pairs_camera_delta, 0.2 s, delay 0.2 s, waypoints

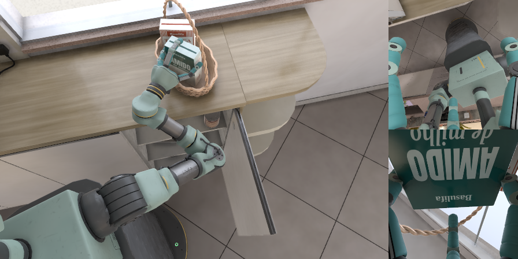R -46 -264 878, 47 -86 22, -79 -52 -33, 115, tips 0 -80 146, 62 38 148, -39 22 149. L -481 -59 452, 2 38 92, 88 -44 16, 142, tips 0 82 147, 71 -41 147, -71 -41 147. Camera 1956, -2 -38 -92

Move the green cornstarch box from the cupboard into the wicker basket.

R: position x=+0 y=+0 z=+1 rotation rx=+0.2 ry=+0.0 rz=-0.1 grip=+11 thumb thumb_x=+0 thumb_y=-6 thumb_z=-1 index index_x=+5 index_y=+3 index_z=+0 middle middle_x=-6 middle_y=+3 middle_z=+0 | L: position x=+0 y=+0 z=+1 rotation rx=+0.1 ry=+0.0 rz=+0.0
